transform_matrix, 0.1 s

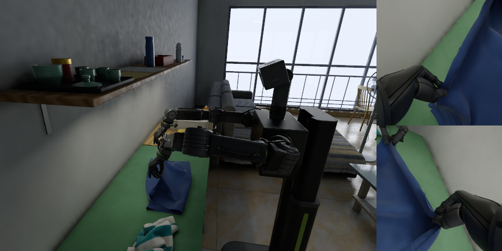R 637 -223 931, -13 -8 -99, 80 58 -15, 0, tips 14 34 104, 19 44 106, 3 39 106, -11 38 102, -23 73 92. L 574 44 901, -20 3 -98, -97 14 20, 0, tips 17 -35 104, 20 -46 107, 4 -33 103, -11 -38 102, -24 -73 92. Base. Camera 306 910 1500, 14 -93 -35, -99 -15 2
right matrix: -0.588 0.798 -0.131 0.637 0.809 0.583 -0.078 -0.223 0.014 -0.152 -0.988 0.931; gripper: 0.000; thumb: 0.014 0.034 0.104; index: 0.019 0.044 0.106; middle: 0.003 0.039 0.106; ring: -0.011 0.038 0.102; little: -0.023 0.073 0.092
left matrix: -0.145 -0.970 -0.196 0.574 -0.989 0.143 0.026 0.044 0.003 0.197 -0.980 0.901; gripper: 0.000; thumb: 0.017 -0.035 0.104; index: 0.020 -0.046 0.107; middle: 0.004 -0.033 0.103; ring: -0.011 -0.038 0.102; little: -0.024 -0.073 0.092
base: 0.000 0.000 0.000

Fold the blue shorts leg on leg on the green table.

right matrix: -0.608 0.780 -0.151 0.659 0.794 0.598 -0.109 -0.224 0.005 -0.186 -0.983 0.895; thumb: 0.020 0.075 0.074; index: 0.014 0.016 0.090; middle: 0.005 0.025 0.097; little: -0.022 0.073 0.092
left matrix: -0.145 -0.960 -0.239 0.587 -0.989 0.140 0.037 0.046 -0.002 0.242 -0.970 0.874; thumb: 0.020 -0.075 0.075; index: 0.013 -0.015 0.088; middle: 0.005 -0.026 0.098; ring: -0.011 -0.039 0.102; little: -0.024 -0.073 0.093
